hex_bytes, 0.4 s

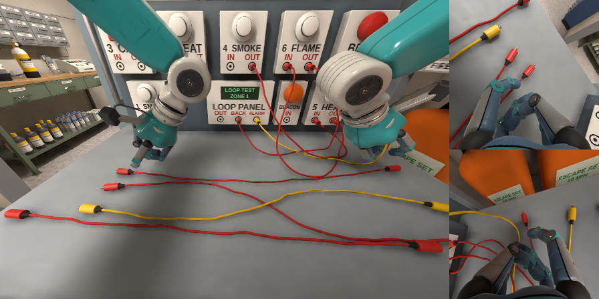R 344 173 278, 74 66 15, -54 71 -46, 0, tips 0 24 80, 16 0 123, 0 -5 97, -17 0 123. L -192 198 280, -62 78 -1, -78 -62 -2, 0, tips 0 -24 80, 17 0 123, 0 5 96, -17 0 123. Base. Head 0 32. Camera 245, 0 53 85, 100 0 0

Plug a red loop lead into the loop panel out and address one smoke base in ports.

7FE8129606617DDBBAFFF8007F77F1800800800800800800800800800800800800800800800FFF8008027F1800800800800800800800800800800800800800800
